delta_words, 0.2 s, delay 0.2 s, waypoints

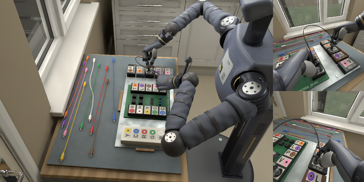R 71 890 1070, -6 87 -48, -100 -2 9, 0, tips 16 39 124, 18 50 125, 7 44 68, -10 40 60, -21 39 54. L 142 905 946, 3 84 54, 98 9 -19, 0, tips 16 -40 124, 17 -49 125, 7 -44 72, -10 -41 64, -22 -39 58. Base. Camera 977, 0 71 70, 100 -1 0

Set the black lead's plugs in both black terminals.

R down 1 tipaway 0t501516494i502485494m500500497r500500499l500500498 L down 7 near 2 tipaway 0 open 1t500489496i502512495m500500497r500500498l501499499 B500500500
